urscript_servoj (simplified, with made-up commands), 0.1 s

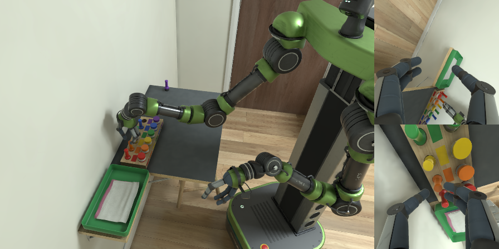R joints 8 39 75 -21 -79 -143, 730 -343 99, 5 6 -100, -69 72 0, 28, tips 0 -23 145, 12 22 146, -12 22 147. L joints -28 -17 139 -41 -46 -146, 499 110 162, 71 0 -71, 71 0 71, 60, tips 0 39 145, 12 -38 146, -12 -38 147. Torso joints 506. Base. Camera 764 595 1045, -24 -69 -69, -95 33 0
right: servoj([0.1403, 0.6778, 1.3111, -0.3619, -1.3844, -2.4943])
right: rq_move(199)
right: set_thumb([0.000, -0.023, 0.145])
right: set_index([0.012, 0.022, 0.146])
right: set_middle([-0.012, 0.022, 0.147])
left: servoj([-0.4907, -0.2925, 2.4316, -0.7173, -0.8033, -2.5536])
left: rq_move(134)
left: set_thumb([0.000, 0.039, 0.145])
left: set_index([0.012, -0.038, 0.146])
left: set_middle([-0.012, -0.038, 0.147])
set_torso([0.506])
set_base([0.000, 0.000, 0.0000])

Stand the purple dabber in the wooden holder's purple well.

right: servoj([0.1416, 0.6773, 1.3159, -0.3669, -1.3894, -2.4949])
right: rq_move(198)
right: set_middle([-0.012, 0.023, 0.147])
set_base([0.000, 0.000, -0.0001])
